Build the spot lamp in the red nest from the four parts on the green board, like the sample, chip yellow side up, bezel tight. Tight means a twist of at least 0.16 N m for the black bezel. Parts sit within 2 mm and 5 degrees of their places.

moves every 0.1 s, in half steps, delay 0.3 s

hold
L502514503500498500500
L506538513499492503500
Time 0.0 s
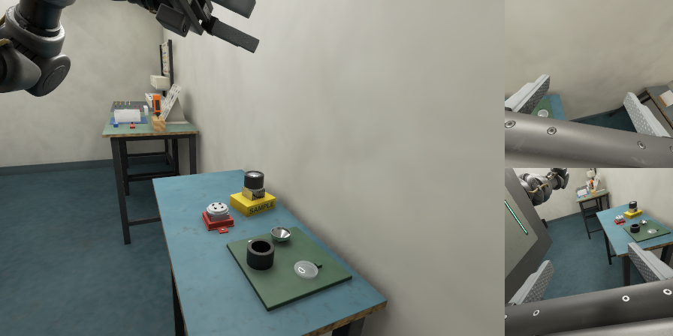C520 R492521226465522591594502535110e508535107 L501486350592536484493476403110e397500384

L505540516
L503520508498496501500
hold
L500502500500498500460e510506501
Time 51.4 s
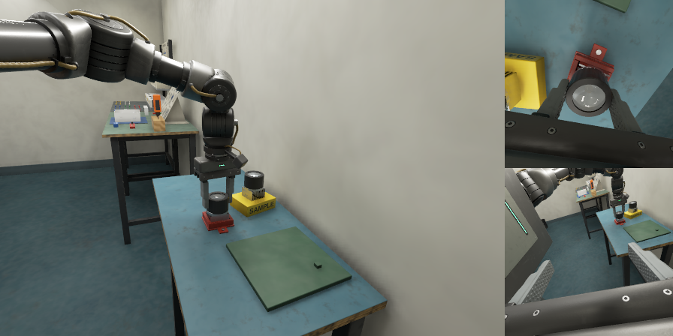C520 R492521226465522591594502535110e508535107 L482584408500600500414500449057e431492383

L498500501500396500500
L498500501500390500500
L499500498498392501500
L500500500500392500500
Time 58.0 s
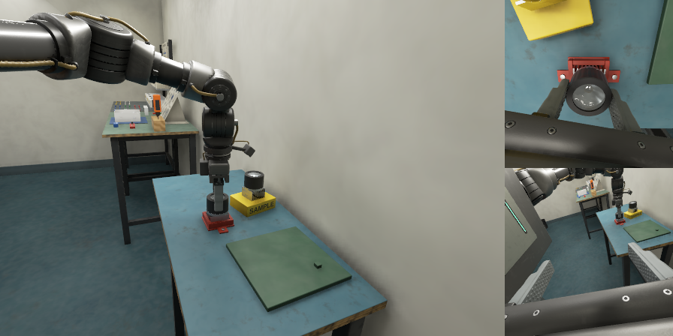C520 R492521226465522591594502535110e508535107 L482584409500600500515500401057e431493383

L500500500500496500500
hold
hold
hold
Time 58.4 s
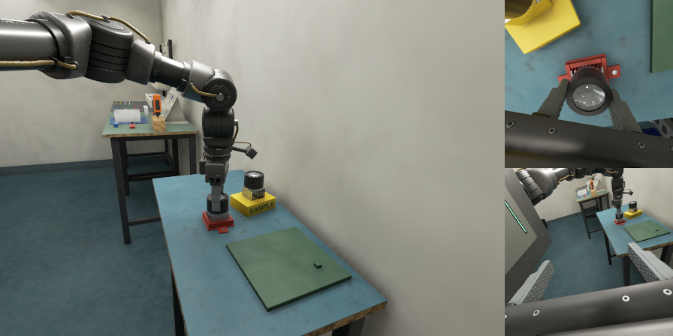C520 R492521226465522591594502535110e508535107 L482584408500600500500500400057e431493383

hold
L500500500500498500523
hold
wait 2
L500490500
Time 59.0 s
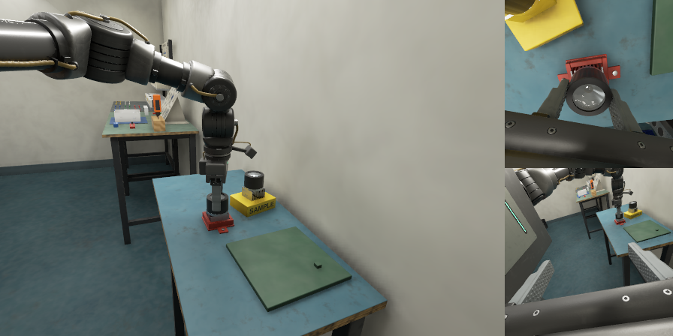C520 R492521226465522591594502535110e508535107 L482584408500600500504500400060e431493383

L500470500
L499446498
L496422493
L492410484
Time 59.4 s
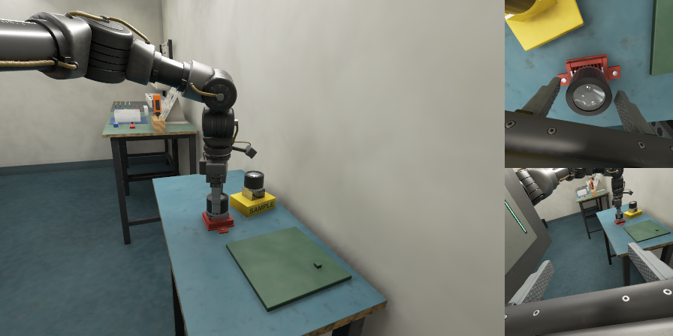C520 R492521226465522591594502535110e508535107 L482583409500600500504500400080e431493383

L488414474e474456498
L483428470e472444494
L485450477e480456494
L488470486e488474496
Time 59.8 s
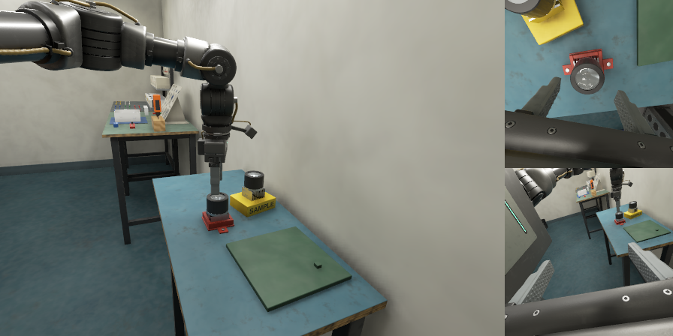C520 R492521226465522591594502535110e508535107 L481566406500600501504501400080e425485383

L494490494e496488498
hold
hold
hold
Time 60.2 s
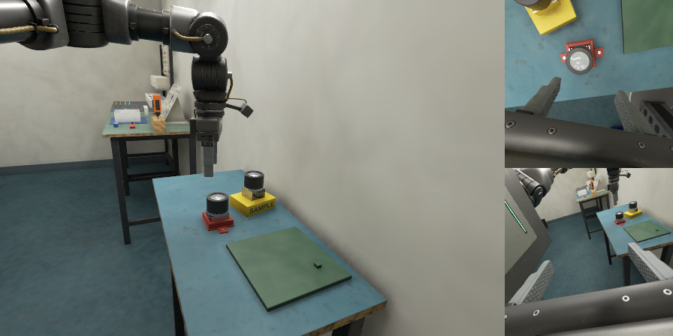C520 R492521226465522591594502535110e508535107 L478556402500600501504501400080e422478382

hold
hold
hold
hold
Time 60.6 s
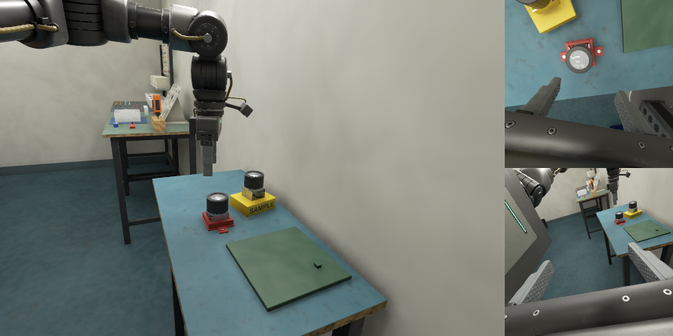C520 R492521226465522591594502535110e508535107 L478556402500600500504500400080e422478382

hold
hold
hold
hold
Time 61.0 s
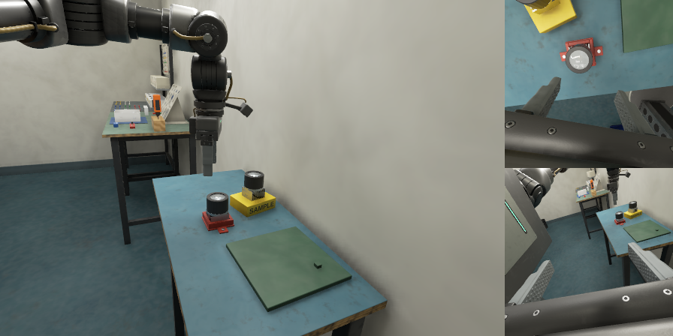C520 R492521226465522591594502535110e508535107 L478556402500600500504500400080e422478382

hold
hold
hold
hold
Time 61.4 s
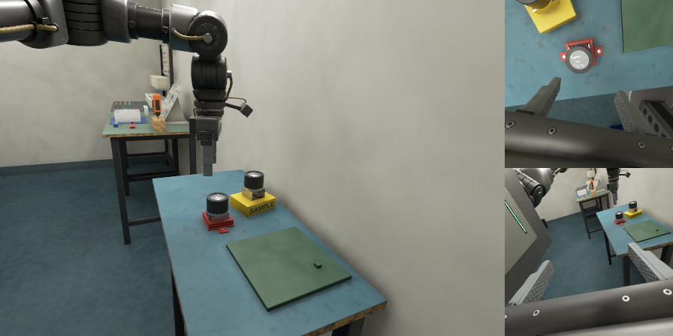C520 R492521226465522591594502535110e508535107 L478556402500600500504500400080e422478382

done
